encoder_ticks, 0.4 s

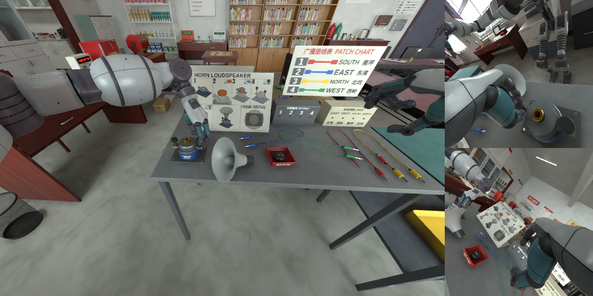R joints 150 91 -102 123 98 -38 -7, 661 -358 1076, 41 19 -89, 69 57 44, 38, tips 22 18 144, 22 98 145, 9 54 93. L joints 128 44 -96 85 131 -87 -93, 727 179 896, 0 -2 -100, 65 76 -1, 13, tips 23 -41 152, 30 -78 154, 5 -72 153. Torso joints 319. Base. Camera 251 12 1276, 74 11 -66, 14 -99 0
3760,3078,886,3450,3161,1612,1966,38,22,18,144,22,98,145,9,54,93,3501,2549,955,3016,3533,1063,993,13,23,-41,152,30,-78,154,5,-72,153,319,0,0,2048

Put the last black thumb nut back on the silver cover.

3763,3078,889,3449,3165,1609,1965,38,22,19,144,22,98,145,9,54,93,3553,2420,873,2949,3468,811,534,0,27,-75,138,29,-55,145,7,-59,147,315,0,0,2048
